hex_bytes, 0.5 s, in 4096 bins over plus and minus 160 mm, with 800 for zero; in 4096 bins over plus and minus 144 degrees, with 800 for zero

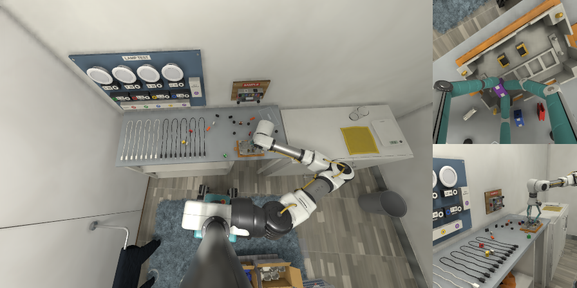R 269 1006 362, 8 99 7, -53 -1 85, 13, tips 0 -17 199, 3 2 199, -15 9 199. Base. Camera 1041, 0 94 34, 100 0 0

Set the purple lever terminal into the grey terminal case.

7FC7FB810800800800FFA8007C181383B82A8277AF83E827800800800
